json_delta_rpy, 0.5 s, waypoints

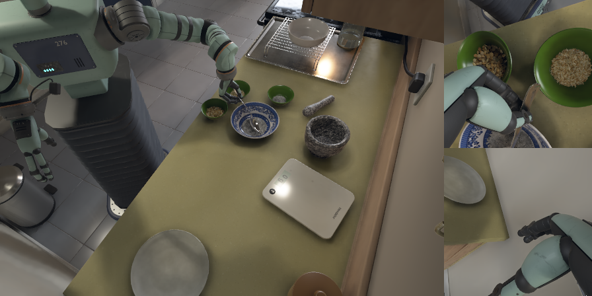R 467 20 235, 0 0 -100, 100 0 0, 81, tips 13 -10 103, 18 89 104, 3 90 105. L 214 545 63, 12 67 -73, 0 74 67, 0, tips 13 -33 104, 15 -43 104, 4 -43 104. Camera 919 364 771, -58 9 -81, 21 98 -5

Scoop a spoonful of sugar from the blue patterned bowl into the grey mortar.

{"right": {"position": {"x": -0.1, "y": -0.7, "z": -0.5}}, "left": {"position": {"x": 3.2, "y": -30.9, "z": 25.3}, "rotation": {"roll": -13.5, "pitch": 2.2, "yaw": 10.5}, "thumb": {"thumb_x": 3.2, "thumb_y": -21.1, "thumb_z": -9.7}, "index": {"index_x": 1.9, "index_y": 13.0, "index_z": -6.5}, "middle": {"middle_x": 0.5, "middle_y": 6.4, "middle_z": -2.7}}}
